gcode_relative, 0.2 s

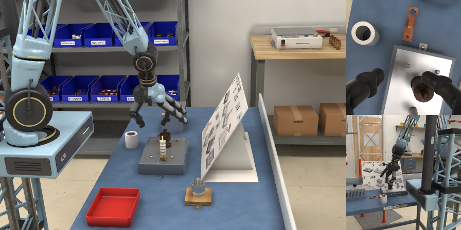R 377 315 934, -2 28 -96, 98 19 3, 58, tips 0 -42 176, 30 122 159, 0 40 178, -30 123 159. Camera 684 -1120 1520, -15 92 -36, 99 14 -4

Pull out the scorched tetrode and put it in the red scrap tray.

G91 G1 X27.0 Y-14.9 Z3.5 A4.1 B0.9 C-5.0 S58.6
